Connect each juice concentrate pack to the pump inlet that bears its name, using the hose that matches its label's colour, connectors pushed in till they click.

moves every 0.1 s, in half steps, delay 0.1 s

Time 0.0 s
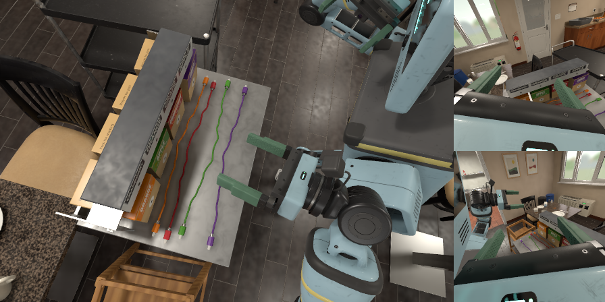C570 R566593350427516433431490572110e588644432 L512602283413517546549540578110e556647204

hold
B500502502
B499507507
B497514514
B496522521
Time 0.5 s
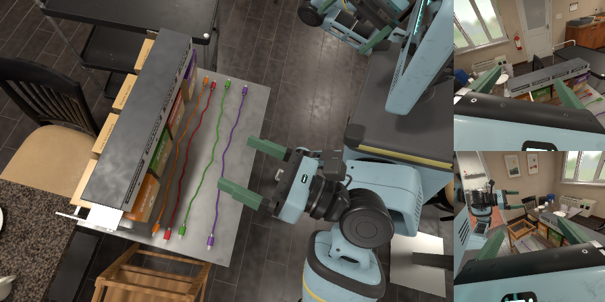C570 R565593348428516432430490571110e586644430 L512602281412517545548540578110e556647202

B495527526
B494531529
B493533531
B493533532
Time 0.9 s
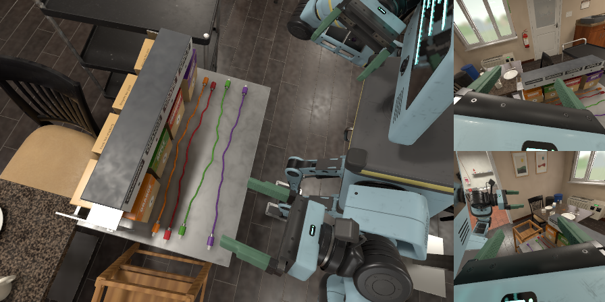C570 R560593326435516426424490564110e573644410 L513602254408517536540540582110e565647179

B494531531
B494528528
B495523523
B497518518
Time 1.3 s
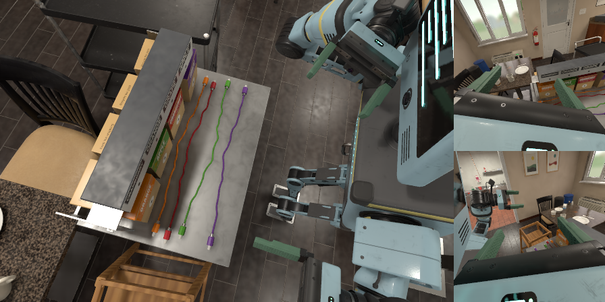C570 R557593306442516420419490558110e562644391 L517602230406517529533540586110e575647161

B498511511
hold
hold
R500504510500500500460 L501502507500502500460 B500500500
